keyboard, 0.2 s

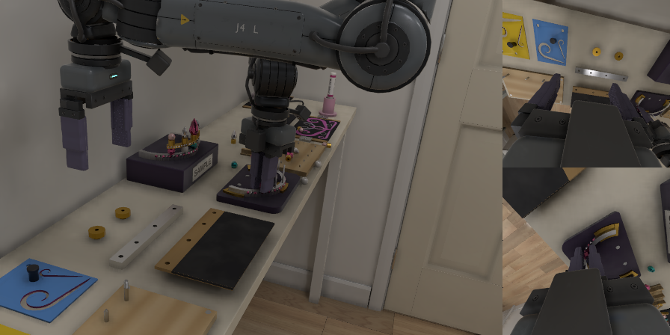R 50 384 847, -2 100 -1, -78 -1 63, 14. L -197 256 648, 0 100 0, 33 0 94, 94. Base. Camera 1247, 3 38 92, 100 -8 0

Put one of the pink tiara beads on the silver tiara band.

R> z15
